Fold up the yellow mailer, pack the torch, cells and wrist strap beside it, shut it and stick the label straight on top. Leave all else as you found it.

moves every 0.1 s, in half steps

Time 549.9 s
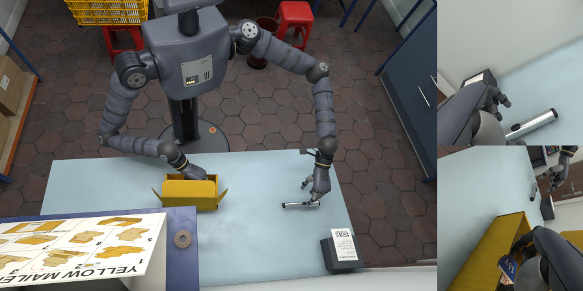C563 R495756330500587450600500501032t516514624i515576625m506545562r490543556l478541551e400736378 L607747322476594474491524597039t515490624i515416626m506457574r490460566l479461559e615689435

R498516501
hold
hold
R500500500t500508499i501492499 L494522492500502500500t500496500i500504500
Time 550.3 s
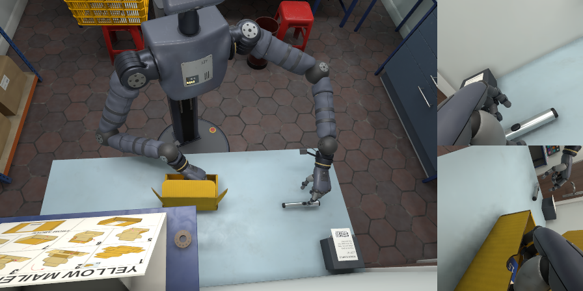C563 R494758330501587450600500501032t515514624i515576625m506545562r490543556l478541551e399736379 L607747322476594474491524597039t515490624i515416626m506457574r490460566l479461559e615689435

R500498500t500501500i500499500 L489544483
R502484499t500499500i500501500 L488554482500502500500t500496500
R500466500t500498500i500503500 L489548483t500496500i500505500
R496442502t500497500i500503500 L489540488500502500500i500505500
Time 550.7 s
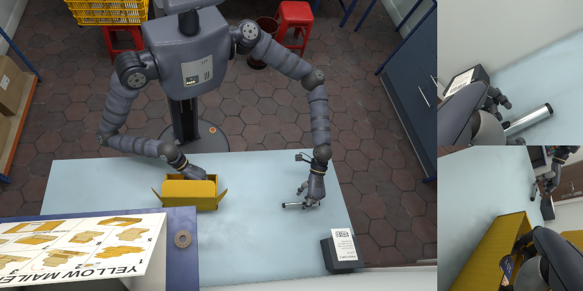C563 R495756330501587450600500501034t515512624i515578626m506545562r490543556l478541551e400736378 L605756319476594475493524597033t515486624i515420626m506457574r490460566l479461559e612696430

R491426500502502499500t500494500i500508500m500499502r500499502l500500501 L494530492t500496500i500505500
R475430500505504497500t500494500i500508500m500499507r500499504e494486476 L498516496t500496500i500507500
R453444500510506497500t500496500i500506500m500498507l501498505 Lt500496500
R428464500515510494500m500499507r500499506l500499503 Lt500496500i500507499
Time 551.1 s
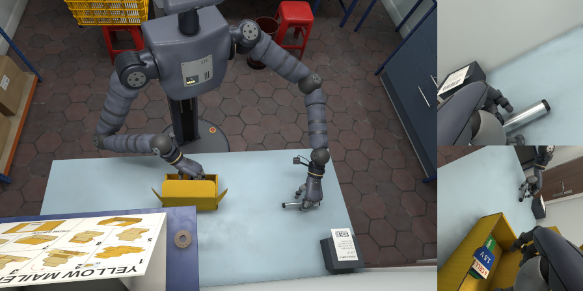C563 R489740331501588453600498498044t515506624i515586626m506544568r490541559l478541553e397732373 L604760318475594475493524597024t515481624i515428626m506457574r490460566l479461559e610699429

R407478500518512491500m500500505l501498504 L497506499t500496500i500507499
R396484501519512490500r500499505l501498503e401444557 Lt500496500i500506500
R394484502519512490500m500500502r500500502l501499503e416448572 Lt500496500i500504500
R396484501518514491500r500500502e434458580 Lt500496500i500505500
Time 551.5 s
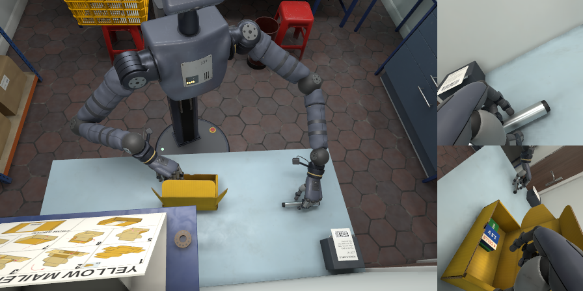C563 R467736332505594466599491489045t515506624i515587626m506543573r490540565l479538558e377721384 L603761318476594475494524597016t515476624i515434626m506457574r490460566l479461559e610699428

R396484501519514492500e454472584 Lt499496500i500506500
R394486500520514491500l500500501e475488581 Lt499496500
R395488499520514491500e489498574 Lt499499500i500500499
R411488500520514491500 Lt501489497i502512496m500500499r500500499
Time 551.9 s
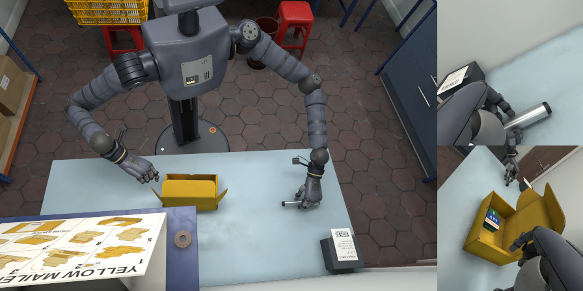C563 R444732332509597479596486477044t515506624i515587626m506543574r490540566l479539559e370717402 L603761318475594475494524597011t515473624i515438626m506457574r490460566l479461559e610699428

R434486499520514491500 L502502499t502477492i504524490m501500497r500500497l500499498
R470482498520514491500 Lt503468487i506532484l501500497
R505480497520514491500 L502498499i506531485m500500497r500500497l501500497
R545476494520514491500 L502480499t503469487i506531485m500500497r500500497l501499497
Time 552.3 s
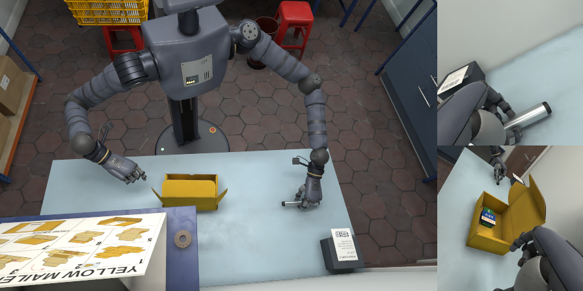C563 R437728333515599493592483465044t515506624i515587626m506543574r490540566l479538559e370716403 L603761318476594475494524597008t516471624i516440625m507456571r490460563l479461556e610699428

R576474494519514490500 L500458500m500500497r500500497l500500498
R592472494519514490500 L500448500m500500497r500500497l500500498
R590474495519512490500 L500450500m500500497r500500497l500500498e514466509
R557484497 L500468500
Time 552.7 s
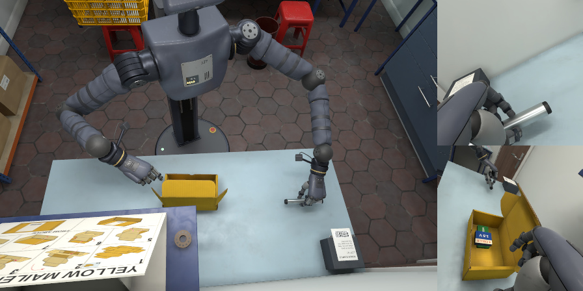C563 R455722332522597506587484453044t515506624i515587626m506543574r490540566l479538559e369710387 L604751318476594475493524597008t516471624i516440625m507456568r490460559l479461554e613693430

R520494499503502496500 Lm500500497r500499498l500499498
hold
Lm500500497r499499498l500499499
B500500499
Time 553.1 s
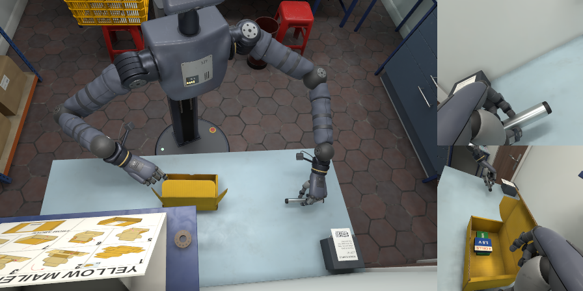C563 R458721332523597507586483452044t515506624i515587626m506543574r490540566l479538559e369709385 L603750318476594475493524597008t516471624i516440625m507456564r490459557l479460552e613692430

B500500490
Lm500499499r500498499l500499499 B500500474
R498500501500502500500 L497498499 B500500457
R496502500 L495498498 B500500444
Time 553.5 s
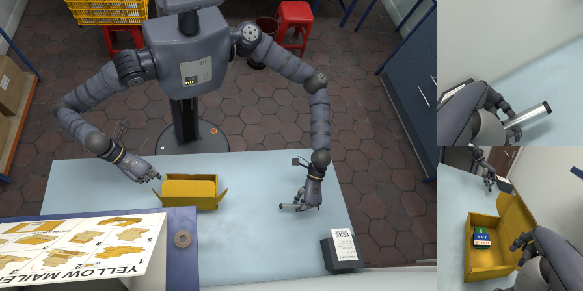C563 R450721334523597505582483446044t515506624i515587626m506543574r490540566l479538559e365710393 L594750309474594477500524597008t516471624i516440625m507455563r490457556l478458551e611692421

R496502500 L495498498 B500500438
B500500439
B500500446
B500500457
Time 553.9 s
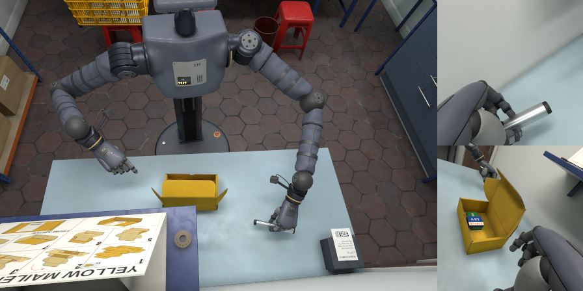C563 R429722341524597501571483432044t515506624i515587626m506543574r490540566l479538559e357710415 L566750290470594482518524595008t516471624i516439625m507455563r490457556l478458551e604692397

L503500501 B500500474
B500500491
R504498500 L505500502
hold
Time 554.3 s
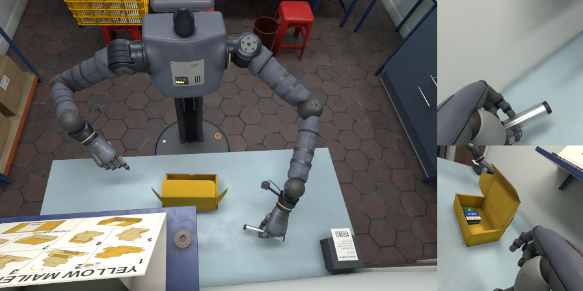C563 R424722344524597500567483428044t515506624i515587626m506543574r490540566l479538559e355710421 L558750286469594484523524594008t516471624i516439625m507455563r490457556l478458551e602692391

hold
hold
L480488538500498500500
L463476579500496500500
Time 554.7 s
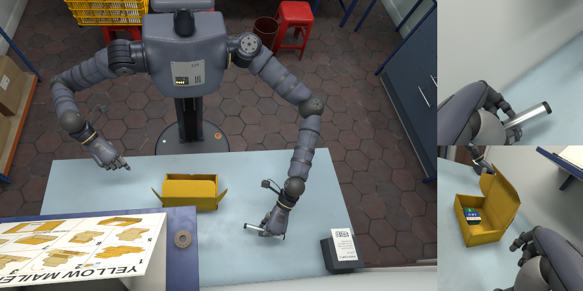C563 R425722343524597500568483428044t515506624i515587626m506543574r490540566l479538559e355710421 L558749290469594483522524595008t516471624i516439625m507455563r490457556l478458551e604690393

L458470595500494500500
L455472594
L453474591500496500500
L454474588500494500500
